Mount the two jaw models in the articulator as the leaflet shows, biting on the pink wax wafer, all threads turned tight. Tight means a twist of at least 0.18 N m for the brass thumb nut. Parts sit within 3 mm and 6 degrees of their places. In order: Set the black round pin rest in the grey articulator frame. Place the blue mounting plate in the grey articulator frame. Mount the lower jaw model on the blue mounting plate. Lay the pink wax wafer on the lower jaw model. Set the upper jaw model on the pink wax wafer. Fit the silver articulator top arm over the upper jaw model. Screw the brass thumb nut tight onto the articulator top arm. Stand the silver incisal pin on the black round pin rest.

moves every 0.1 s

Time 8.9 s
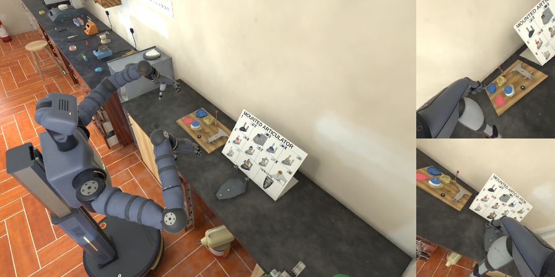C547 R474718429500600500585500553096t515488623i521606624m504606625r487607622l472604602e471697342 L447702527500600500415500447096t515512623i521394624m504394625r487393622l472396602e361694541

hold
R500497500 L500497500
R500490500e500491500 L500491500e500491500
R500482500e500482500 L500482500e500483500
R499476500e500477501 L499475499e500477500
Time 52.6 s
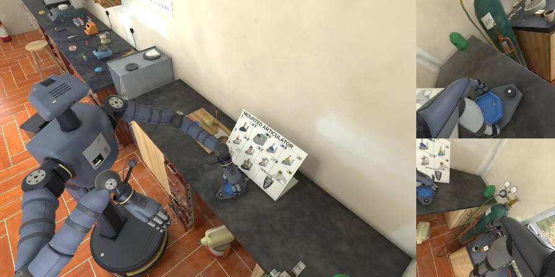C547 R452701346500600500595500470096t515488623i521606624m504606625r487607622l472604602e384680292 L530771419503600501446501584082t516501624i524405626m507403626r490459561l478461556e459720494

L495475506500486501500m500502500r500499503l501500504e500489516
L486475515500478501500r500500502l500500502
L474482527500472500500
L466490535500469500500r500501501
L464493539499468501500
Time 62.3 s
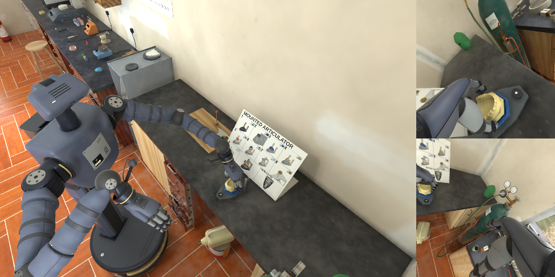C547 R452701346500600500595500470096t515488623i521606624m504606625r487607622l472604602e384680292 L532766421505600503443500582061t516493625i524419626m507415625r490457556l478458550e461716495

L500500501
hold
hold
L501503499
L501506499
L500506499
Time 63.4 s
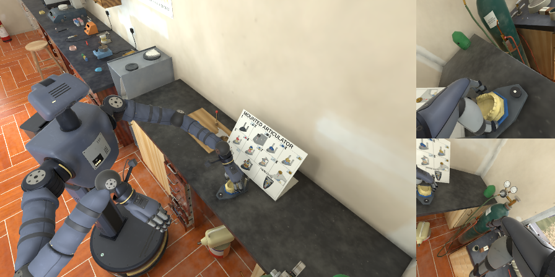C547 R452701346500600500595500470096t515488623i521606624m504606625r487607622l472604602e384680291 L532769420504600503444500583061t516493625i524419626m507415625r490457556l478458550e460718494

L499500500498500502500
L500501500498500503500
L500501500498500503500
L501500501498500503500
L501501502
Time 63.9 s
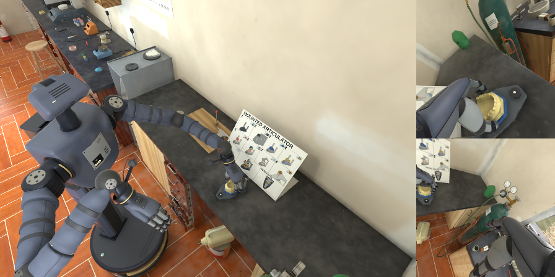C547 R452701346500600500595500470096t515488623i521606624m504606625r487607622l472604602e384680292 L532770420499600499444500583061t516493625i524419626m507415625r490457556l478458550e460718493

L501501501
hold
L500501500501500499500
hold
hold
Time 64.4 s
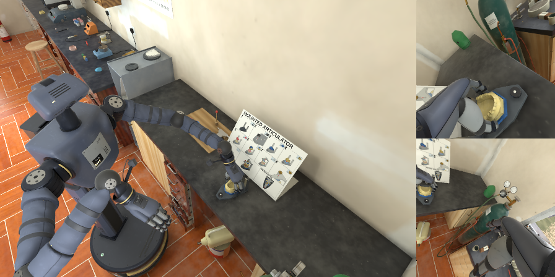C547 R452701346500600500595500470096t515488623i521606624m504606625r487607622l472604602e384680292 L532770420500600500444500583062t516494624i524420626m507416625r490457556l478458550e460718493

Lt501488499i499506499m499506499
L500500501t500496500i500502500m500502500
Lt500501500i500499500m500499500
L500499501t500502500i500498500m500498500
L500494500t500503500i500497500m500497500e502494502
L500487501t500504500i500496500m500496500
L497477506500505500500t500504500i500490500m500494500r500502504l500502504
L493470513500511500500t499502500r500501503l500501503
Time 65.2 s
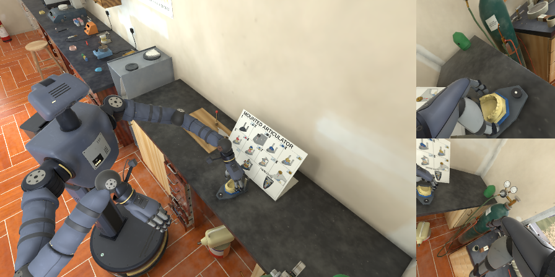C547 R452701346500600500595500470096t515488623i521606624m504606625r487607622l472604602e384680291 L532765422500600500446500584073t516499625i524412626m507410625r490457557l478459551e461715495

L486472528500514500500r500502506l501502505
L480479541499515500500r500501504l501501503
L476485548499515500500r500500504
L475486548500516501500r500500502l500500502
L476485548500516501500r500500502
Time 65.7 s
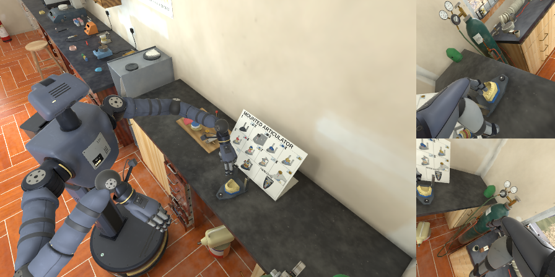C547 R452701347500600500595500470096t515488623i521606624m504606625r487607622l472604602e384680291 L521753442501600500471501596078t515500624i524407626m507407625r490459563l478461557e455711514

L476485547500516501500r500500502l500500502
L476487547500516501500r500500502
L475489548500516501500l501500501
L475490550500516501500r500501501l501500501e480486528
L475492550500516501500e480485526
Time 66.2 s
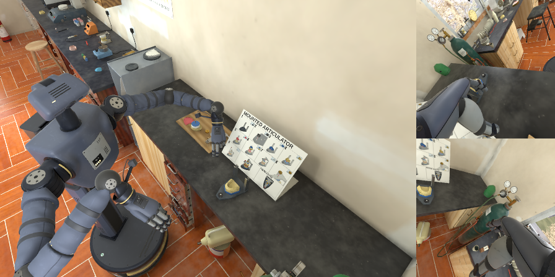C547 R452701346500600500595500470096t515488623i521606624m504606625r487607622l472604602e384680291 L509746468501600499501501600078t515500624i524407626m507407625r490459566l479461559e444706531

L475496550500516501500e480486523
L475499549500517501500
L475501549500517501500
L475504550500516501500
L476507550500516501500
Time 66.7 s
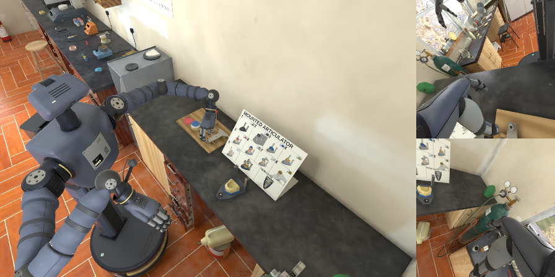C547 R452701346500600500595500470096t515488623i521606624m504606625r487607622l472604602e384680291 L496746495500600499531501595078t515500624i524407626m507407625r490460566l479461559e433699543

L476510549500516501500
L476512549500516501500
L476514548500516501500
L476516547500516501500
L476518547501516500500
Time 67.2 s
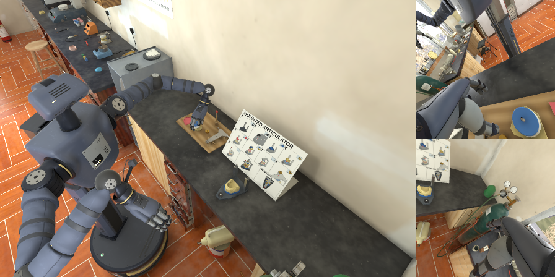C547 R452701346500600500595500470096t515488623i521606624m504606625r487607622l472604602e384680291 L483752521499600498558502582078t515500624i524407626m507407625r490460566l479461559e425694548

L476518547501516500500
L476517546500515501500
L478516544500515501500
L480516541501514500500
L483516533501512500500
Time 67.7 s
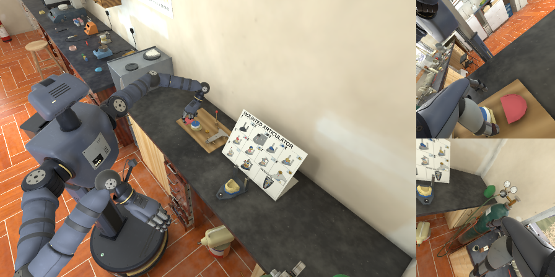C547 R452701346500600500595500470096t515488623i521606624m504606625r487607622l472604602e384680291 L472761544499600498576502564078t515500624i524407626m507407625r490460566l479461559e420691551

L487515524500510500500
L493513514500507500500
L497512505501505500500
L500508501501503500500
L500504500
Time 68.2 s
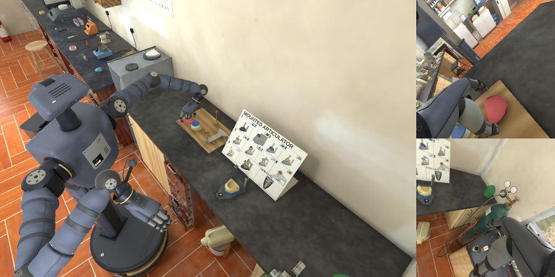C547 R452701346500600500595500470096t515488623i521606624m504606625r487607622l472604602e384680291 L467769553499600499585502552078t515500624i524407626m507407625r490460566l479461559e421693550

hold
hold
hold
L500505499
L500510499
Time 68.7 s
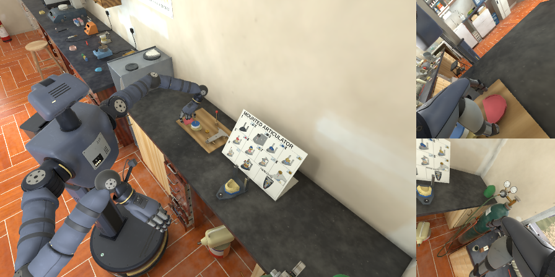C547 R452701346500600500595500470096t515488623i521606624m504606625r487607622l472604602e384680292 L467770553499600499585502552078t515500624i524407626m507407625r490460566l479461559e421693550

L500511500
L500510500
L500508500
L500504500
hold
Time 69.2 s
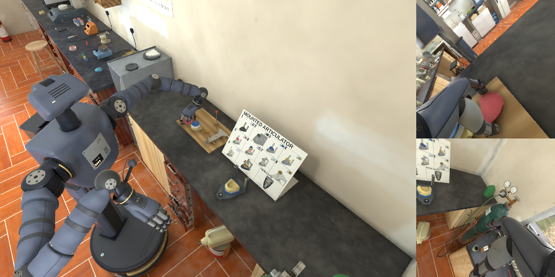C547 R452701346500600500595500470096t515488623i521606624m504606625r487607622l472604602e384680292 L467774553499600499585501552078t515500624i524407626m507407625r490460566l479461559e422696550

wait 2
Lt500495500i500504500m500505500
hold
Li500504500m500505500
Lt500495500i500504500m500505500
Lt500495500i500504500m500505500
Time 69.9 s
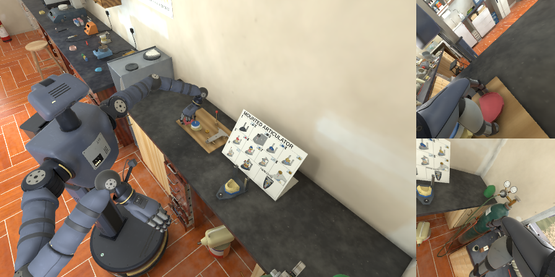C547 R452701346500600500595500470096t515488623i521606624m504606625r487607622l472604602e384680292 L467774553499600499585501552070t515497624i524412626m507413625r490460566l479461559e422695550

Lt500494500i500504500m500505500
Lt500494500i500504500m500505500
Lt500499500i500504500m499500500
Li500505500
Lt500497500i499500500m500501500
Lt501492501i499501500m500504500r500500498l500500499
Lr500500497l500500497
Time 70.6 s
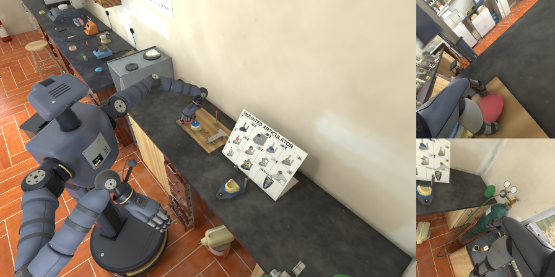C547 R452701346500600500595500470096t515488623i521606624m504606625r487607622l472604602e384680292 L467774553499600499585501552064t515496624i523417626m506416625r490460566l479461559e422695550

L500498500i500502500r500500497
L499493500r500500497l501500497
L495486496500498500500t499493500i500503500r500500497
L486480489500495500500
L482475479500490500500r500499498l500499498
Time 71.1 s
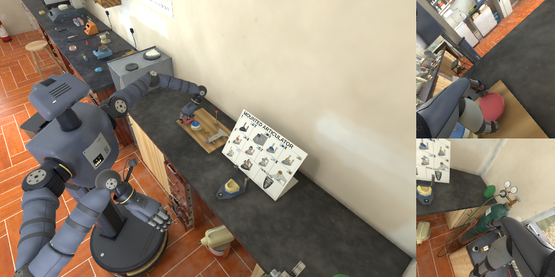C547 R452701346500600500595500470096t515488623i521606624m504606625r487607622l472604602e384680292 L465769551499600500583501555063t515494625i524417626m506416626r490460561l479461555e418689552

L484472469499486500500
L496473461499484500500
L513478457499484501500
L524481456499485501500
L527483457499485500500
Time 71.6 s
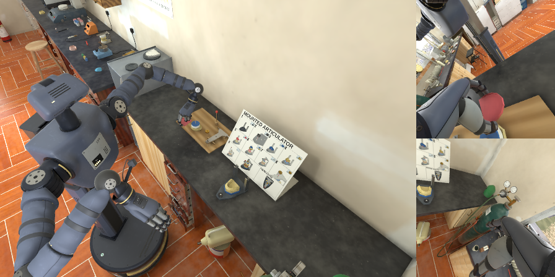C547 R452701346500600500595500470096t515488623i521606624m504606625r487607622l472604602e384680292 L466756531498600499565502576063t514494625i524417626m506416626r490459560l479460554e414680554

L527483457500485499500t500494500r500499499
L525482456500486500500
L525482457500485500500
L527484457499485499500
L527487456499485499500e518518491
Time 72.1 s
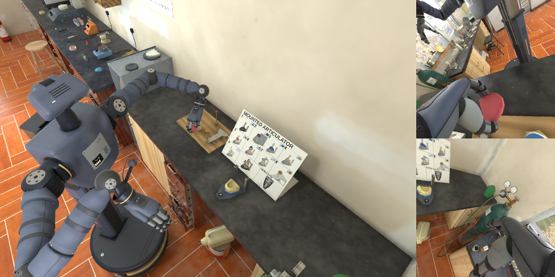C547 R452701346500600500595500470096t515488623i521606624m504606625r487607622l472604602e384680292 L480747507499600499542501591063t514494625i524417626m506416626r490458559l479460553e421689551

L527489455500485500500e522517488
R500500500 L527491455500485500500
L527493455500485500500
L527496455500484499500
L527499455500484499500
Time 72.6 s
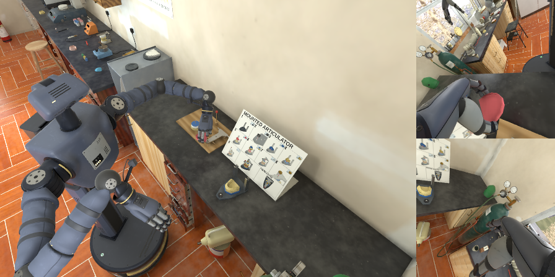C547 R452701346500600500595500470096t515488623i521606624m504606625r487607622l472604602e384680292 L495742482499600499515501599063t514494625i524417626m506416626r490458559l479460553e433699543

L527502455499485499500
L527504454499485500500
L527507455500485500500
L527510455500485499500
L527512456500485499500
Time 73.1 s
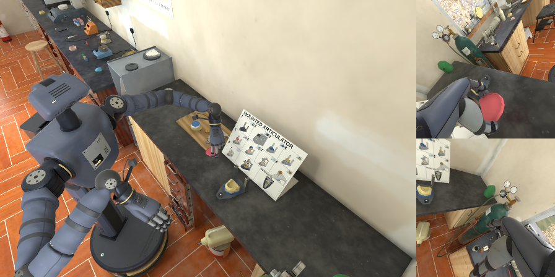C547 R452701346500600500595500470096t515488623i521606624m504606625r487607622l472604602e384680292 L509745457499600498486501599063t514494625i524417626m506416626r490458559l479460553e446708528

L526514457500485499500
L526515457500485499500e520508468
L527515457500485499500e520506465
L526514458501486499500e519506463
L524514460501487499500e516505463
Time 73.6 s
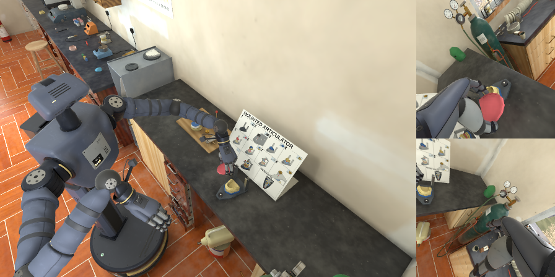C547 R452701346500600500595500470096t515488623i521606624m504606625r487607622l472604602e384680292 L523752433500600499460501592063t514494625i524417626m506416626r490458559l479460553e457712509

L521514465500488499500
L516513474500490499500
L510513484500492499500
L505512493500494499500
L502510498500497500500
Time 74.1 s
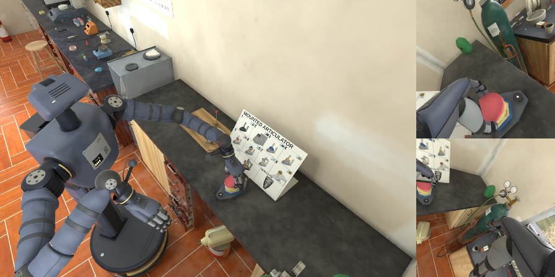C547 R452701346500600500595500470096t515488623i521606624m504606625r487607622l472604602e384680292 L531759420501600499445501584063t514494625i524417626m506416626r490458559l479460553e461714496

L501507500500498500500
hold
hold
hold
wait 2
L499500501
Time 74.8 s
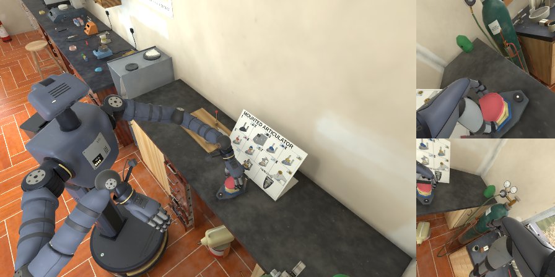C547 R452701346500600500595500470096t515488623i521606624m504606625r487607622l472604602e384680291 L531760420501600499444501583063t514494625i524417626m506416626r490458559l479460553e461715496

hold
hold
hold
L501503499501502500500
L501506499501504500500
L500506499
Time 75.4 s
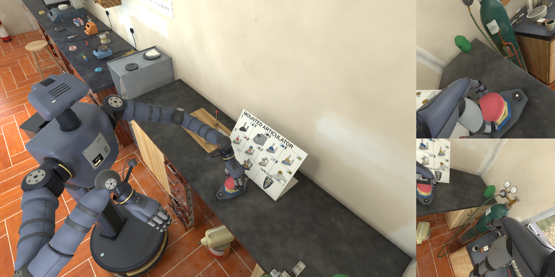C547 R452701346500600500595500470096t515488623i521606624m504606625r487607622l472604602e384680291 L531762420501600500446500584063t514494625i524417626m506416626r490458559l479460553e461715495

L500504499
L500503500
L500502501
L501501501
L503500501
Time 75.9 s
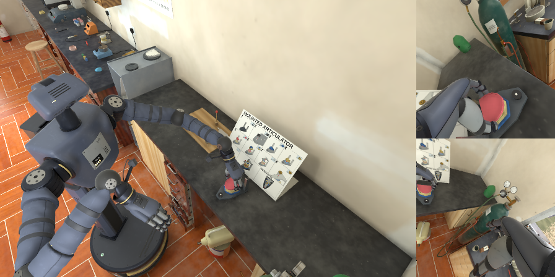C547 R452701346500600500595500470096t515488623i521606624m504606625r487607622l472604602e384680291 L531763421501600500447500585063t514494625i524417626m506416626r490458559l479460553e461716495

L503500502
L502500502
hold
L501501501
hold
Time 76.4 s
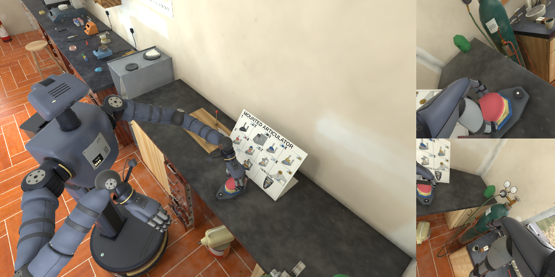C547 R452701346500600500595500470096t515488623i521606624m504606625r487607622l472604602e384680291 L533764421501600500447501585063t514494625i524417626m506416626r490458559l479460553e461716494

hold
Lt499495500i500502500m500503500
Lt500498500i500501500m500501500
Lt500501500i500499500m500499500
Lt500502500i500498500m500498500
Lt500503500i500496500m500497500
Lt500504500i500496500m500496500
Lt500502500i500494500m500494500r500500501l500500501
Lr500500502l500500502
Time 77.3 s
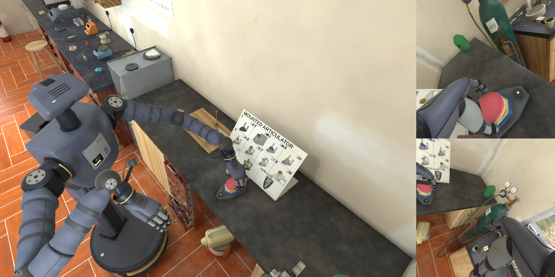C547 R452701346500600500595500470096t515488623i521606624m504606625r487607622l472604602e384680292 L533764421501600500447500585074t514499625i524410626m506409626r490459560l478460554e461716494

L500498499i500497500
L500494500r500500502l500500502
L499488501r500500502
L495479506500501500500r500500502l500500502
L490473514r500500502
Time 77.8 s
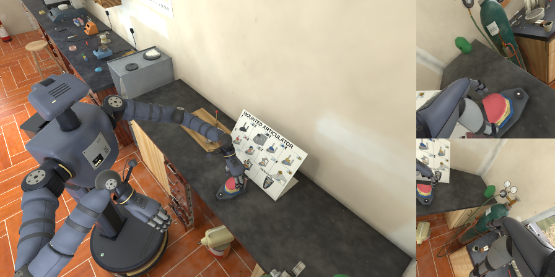C547 R452701346500600500595500470096t515488623i521606624m504606625r487607622l472604602e384680292 L532759422501600500447501585076t514499625i524409626m506408626r490459563l478460557e461714496

L481480528500502500500t501500500r500500502l500500502
L473491539500502500500
L470498545500502500500r500501501e477496550
L469499546500503501500r500501501l501501501e474492549
L469499546r500501501
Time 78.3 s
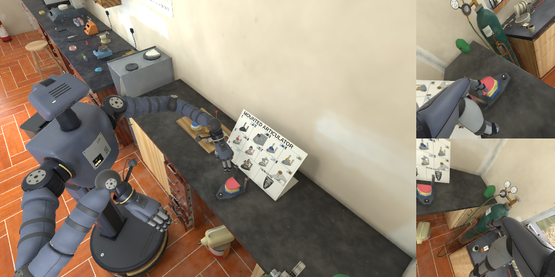C547 R452701346500600500595500470096t515488623i521606624m504606625r487607622l472604602e384680292 L517753445501600500451501587076t515499625i524409626m506408626r490459565l478460559e452711520

L469499545500502501500
L471499546500503501500
L472499547500503501500
L474499548
L475499549500502501500
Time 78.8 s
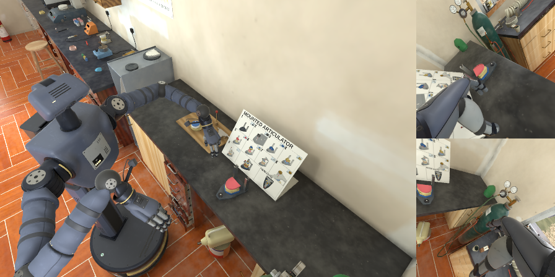C547 R452701346500600500595500470096t515488623i521606624m504606625r487607622l472604602e384680292 L502752470501600500454501589076t515499625i524409626m506408626r490460566l479461559e434702541

L476498550500503501500
L478498550
L480499550500502501500
L481499550500502501500
L483499551500502501500
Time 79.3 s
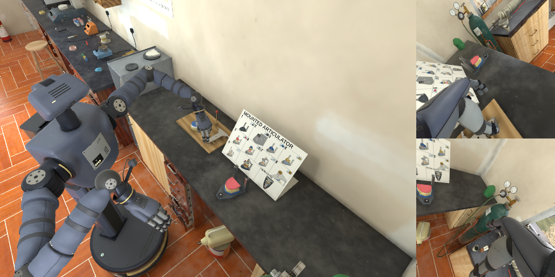C547 R452701346500600500595500470096t515488623i521606624m504606625r487607622l472604602e384680292 L491751498500600500458500591076t515499625i524409626m506408626r490460566l479461559e416684553

L484499552500502500500
L484498552500502500500
L484498552500503501500
L485499550
L486500546500502500500
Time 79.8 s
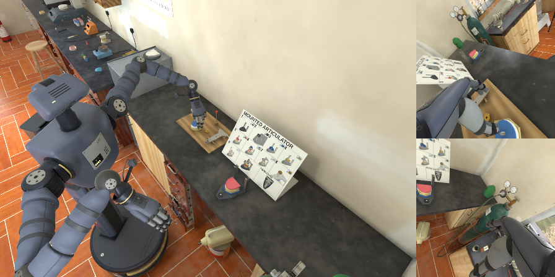C547 R452701346500600500595500470096t515488623i521606624m504606625r487607622l472604602e384680292 L483751526500600499461501592076t515499625i524409626m506408626r490460566l479461559e406670555

L488502538
L492505528501502501500
L496508516
L498510506
L499508501
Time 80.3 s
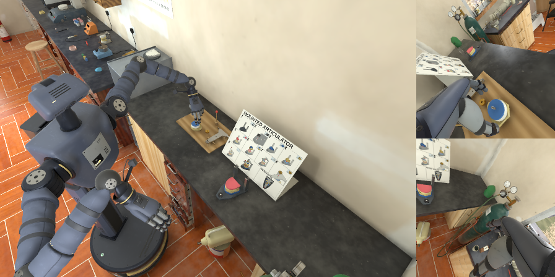C547 R452701346500600500595500470096t515488623i521606624m504606625r487607622l472604602e384680292 L480754536500600500463500593076t515499625i524409626m506408626r490460566l479461559e405670555

L500504500500500500500
L500501500
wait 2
L500500500
L500501500t500497500i500502500m500504500
L500506500t500496500i500503500m500505500
L500511499t500496500i500503500m500505500
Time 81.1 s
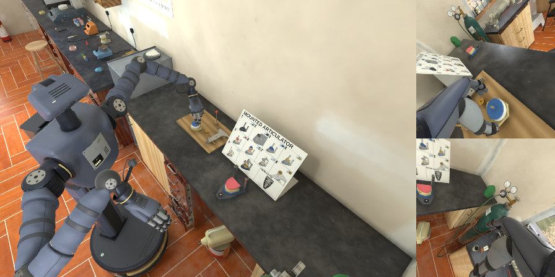C547 R452701346500600500595500470096t515488623i521606624m504606625r487607622l472604602e384680292 L480756536500600500463500593071t515496625i524410626m506411626r490460566l479461559e406671555

L500518499t500496500i500503500
L500522500t500496500i500501500m500502500
L500519500t500499500i500502500m500501500
L500512500t500497500i500501500m500502500
L500507500t500501500m500499500
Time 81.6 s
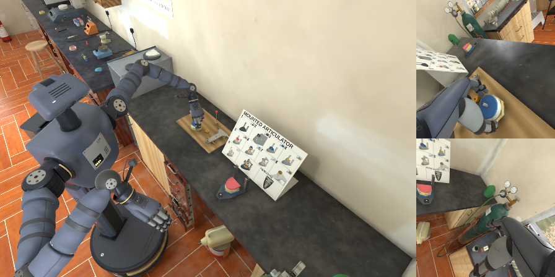C547 R452701346500600500595500470096t515488623i521606624m504606625r487607622l472604602e384680292 L480765536500600500463500593063t515492625i524413626m506414626r490460566l479461559e408675555

L500503500t500501500m500499500
hold
L500500500
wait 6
L500500499t500496500i500504500m500505500
hold
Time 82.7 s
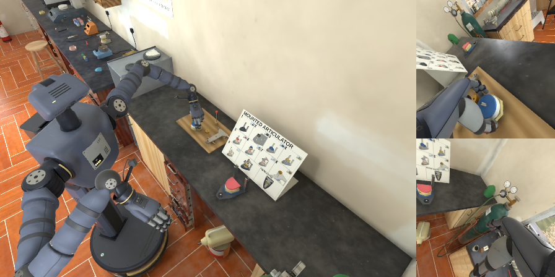C547 R452701346500600500595500470096t515488623i521606624m504606625r487607622l472604602e384680292 L480766536500600500463500593060t515491625i524416626m506416626r490460566l479461559e409676555

Lt500496500i500504500m500505500
Lt500496500i500504500m500505500
Lt500496500i500504500m500505500
Lt500496500i500505500m500506500
Lt500501500i500505500m500506500
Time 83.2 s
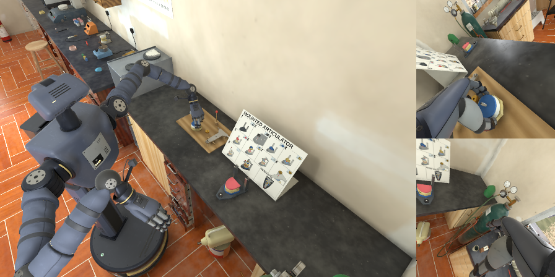C547 R452701346500600500595500470096t515488623i521606624m504606625r487607622l472604602e384680292 L480766536500600500463500593049t515487625i524422626m506423626r490460566l479461559e409676555

L500499500i500506500m500500499
Li500506499
Lt500498500i500501500m500502500
Lt500490499i499503499m500506499r500500499l500500499
Lt501483498i499506499m500509498r500500497l500500497
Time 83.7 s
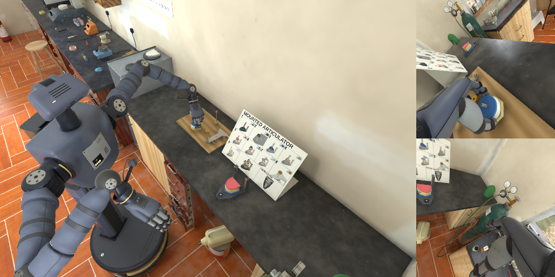C547 R452701346500600500595500470096t515488623i521606624m504606625r487607622l472604602e384680292 L480766536500600500463500593047t515487624i524425625m506425625r490460565l479461559e409676555

L500500500t501481497i499509498m500509497l501500497
Lr500500497
L500497500t501481497i499510498m500510497r500500497l501499498
L500491500m500510498l500500498
L501483494r500500497l500500498
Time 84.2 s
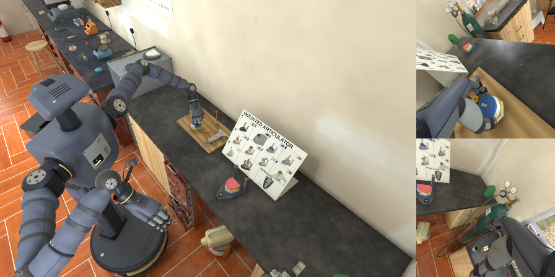C547 R452701346500600500595500470096t515488623i521606624m504606625r487607622l472604602e384680292 L480764536500600500463500593045t515486624i524426625m506426625r490460560l479460555e408675555

L501476485500499500500l500500498
L503477472500498500500r500499497l500499498
L505485457500497500500
L506493447500497500500
L506496444500497500500r499499499l500499499
